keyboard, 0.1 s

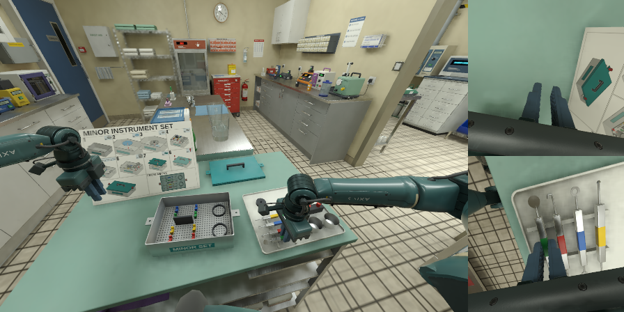R 163 488 270, 0 100 1, -23 -1 97, 9. L -446 394 357, 0 100 1, -11 -1 99, 16. Base. Camera 517, 0 56 83, 100 0 0

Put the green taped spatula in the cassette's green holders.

R> r7 x9
